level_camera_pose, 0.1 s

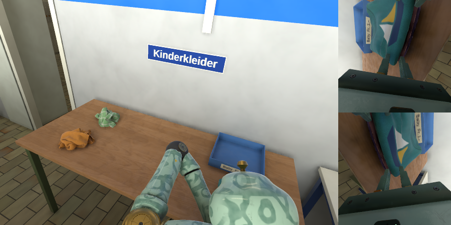R 392 789 453, 29 63 72, 29 -78 56, 26. L 278 792 506, 36 64 68, -28 77 -57, 26. Base. Camera 1665, 3 51 86, 100 -6 0
R598697363529563572529422556026 L570698377536564568472577443026 B500500500

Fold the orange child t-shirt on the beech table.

R597695361527568568531426560026 L569696374534569564470573439026
